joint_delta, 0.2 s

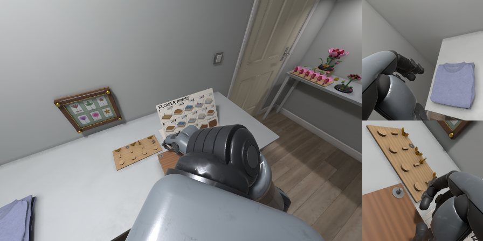R joints -41 11 20 124 30 -53 -9, 283 -473 97, -1 0 -100, 97 -24 -1, 9, tips 17 28 108, 26 64 108, 6 43 75, -13 40 67. L joints 67 74 -29 132 78 -101 68, 497 162 577, 0 0 -100, -100 0 0, 96, tips 17 13 122, 29 -106 123, 6 -107 125, -18 -107 121. Torso joints 814. Base. Head -70 45. Camera 79 -76 772, 25 -67 -70, -94 -35 0

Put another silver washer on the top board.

R520486459496368501654501t500500500i500500500m500501501r500500500 L501499500499501499500500 B500500500 E501500
